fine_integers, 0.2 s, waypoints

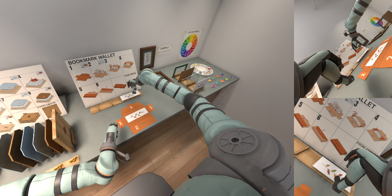R 649 -274 69, 4 26 -96, 100 0 4, 35, tips 13 7 93, 13 72 95, 5 37 62. L 431 -82 68, 65 -30 -70, -63 30 -72, 3, tips 16 -13 104, 16 -27 66, 5 -30 61. Base. Camera 127 -46 578, 57 -41 -72, -53 -85 6
64879,-27396,6874,-20865,-21029,-3192,3534,1268,662,9325,1317,7223,9453,522,3689,6245,43125,-8167,6753,-13690,21603,-9084,320,1616,-1276,10437,1602,-2723,6633,470,-2990,6084,0,0,0

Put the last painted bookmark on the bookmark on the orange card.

65237,-27510,5868,-20950,-21070,-3228,3553,1271,641,9321,1321,7218,9459,525,3693,6181,43070,-8196,6779,-13680,21602,-9095,268,1612,-1226,10417,1598,-2701,6655,471,-2938,6102,7,-20,0
